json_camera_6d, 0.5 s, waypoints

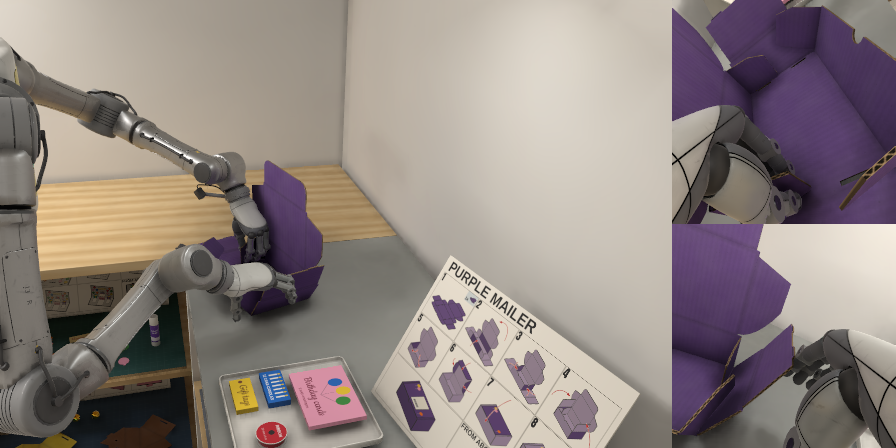R -156 162 1366, 10 67 74, 89 -39 23, 99, tips 9 -6 134, 25 108 135, 6 109 135, -11 109 131. L -223 84 1672, -5 86 50, -67 -40 62, 0, tips 17 -41 134, 24 -54 134, 6 -56 134, -11 -57 130. Base. Camera 817, 3 -90 -43
{"right": {"position": [-0.156, 0.162, 1.366], "rotation": [-0.439, -0.638, 0.632, 0.893, -0.387, 0.230], "gripper": 0.099, "thumb": [0.009, -0.006, 0.134], "index": [0.025, 0.108, 0.135], "middle": [0.006, 0.109, 0.135], "ring": [-0.011, 0.109, 0.131]}, "left": {"position": [-0.223, 0.084, 1.672], "rotation": [-0.737, 0.307, -0.602, -0.674, -0.400, 0.621], "gripper": 0.000, "thumb": [0.017, -0.041, 0.134], "index": [0.024, -0.054, 0.134], "middle": [0.006, -0.056, 0.134], "ring": [-0.011, -0.057, 0.130]}, "base": [0.000, 0.000, 0.000]}

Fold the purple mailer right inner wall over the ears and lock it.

{"right": {"position": [-0.168, 0.152, 1.378], "rotation": [-0.418, -0.651, 0.634, 0.894, -0.417, 0.162], "gripper": 0.100, "thumb": [0.009, -0.006, 0.134], "index": [0.024, 0.109, 0.135], "middle": [0.006, 0.109, 0.135], "ring": [-0.011, 0.109, 0.131]}, "left": {"position": [-0.225, 0.101, 1.680], "rotation": [-0.731, 0.142, -0.667, -0.651, -0.437, 0.620], "gripper": 0.000, "thumb": [0.018, -0.056, 0.128], "index": [0.022, -0.046, 0.131], "middle": [0.006, -0.054, 0.133], "ring": [-0.011, -0.057, 0.130]}, "base": [0.000, 0.000, 0.000]}
